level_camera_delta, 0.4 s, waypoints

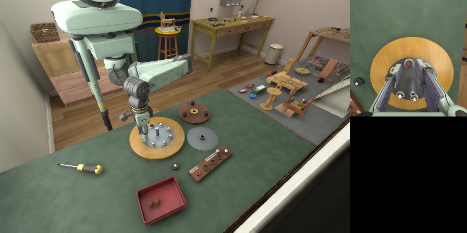R -132 551 492, 0 100 0, -40 0 92, 34. Base. Camera 619, 1 67 74, 100 -2 0

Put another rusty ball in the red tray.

R500525500 B500500500
